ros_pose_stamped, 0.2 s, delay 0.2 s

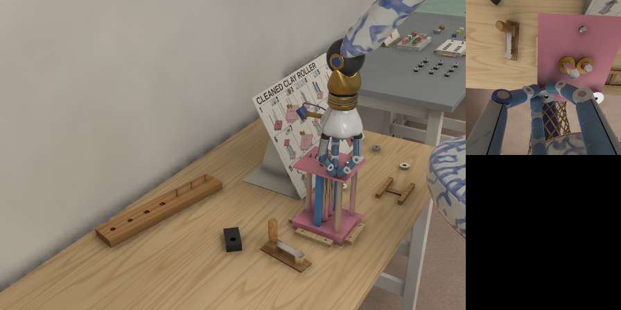R 269 317 199, -1 2 -100, 3 -100 -2, 14, tips 0 -14 146, 15 4 145, -13 -6 141. Base. Camera -532 914 785, 80 -35 -48, -42 -90 -5
pose: {position: {x: 0.2695, y: 0.3168, z: 0.1990}, orientation: {x: -1.000, y: -0.017, z: 0.004, w: 0.009}}
gripper: {position: 0.0139}
thumb: {thumb_x: 0.0000, thumb_y: -0.0145, thumb_z: 0.1459}
index: {index_x: 0.0155, index_y: 0.0036, index_z: 0.1455}
middle: {middle_x: -0.0132, middle_y: -0.0059, middle_z: 0.1413}
base: {forward: 0.0000, left: 0.0000, turn_left: 0.000}

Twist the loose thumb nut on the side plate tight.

pose: {position: {x: 0.2686, y: 0.3105, z: 0.2020}, orientation: {x: -0.915, y: -0.403, z: 0.002, w: 0.004}}
gripper: {position: 0.0310}
thumb: {thumb_x: 0.0000, thumb_y: -0.0225, thumb_z: 0.1469}
index: {index_x: 0.0202, index_y: 0.0129, index_z: 0.1469}
middle: {middle_x: -0.0239, middle_y: 0.0104, middle_z: 0.1471}
base: {forward: 0.0001, left: 0.0000, turn_left: 0.000}
